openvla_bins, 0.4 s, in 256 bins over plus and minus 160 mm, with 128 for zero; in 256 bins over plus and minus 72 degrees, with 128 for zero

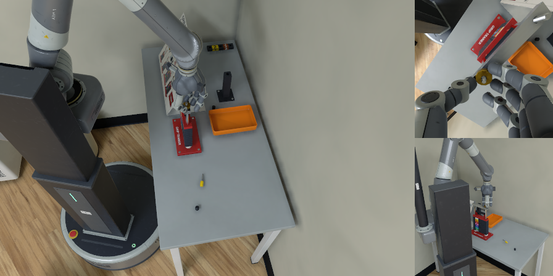R -69 -124 1182, -3 55 84, 67 -61 42, 22, tips 0 -25 176, 30 15 178, 0 21 179, -30 9 178. Base. Camera 1981, 3 -55 -84

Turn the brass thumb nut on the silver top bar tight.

128 129 127 128 130 132 2 128 153 116 128 115 123 128 114 122 128 118 122 128 128 128
